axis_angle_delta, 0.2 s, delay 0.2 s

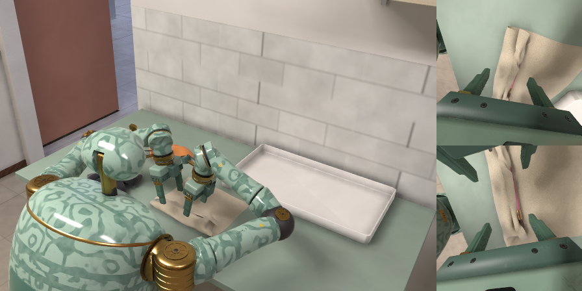R 486 -48 73, -1 21 -98, 100 0 -1, 80. L 490 55 72, -1 -20 -98, 100 -1 -1, 80. Base. Camera -439 -750 972, 72 48 -50, 57 -82 2

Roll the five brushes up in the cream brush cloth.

right position: -2.7 0.1 -2.3; rotation: 0.03 0.07 1.00 0.3; gripper: 8.4
left position: -2.9 -0.1 -2.3; rotation: 0.44 -0.90 0.07 0.5; gripper: 8.4
base: 0.0 0.0 0.0
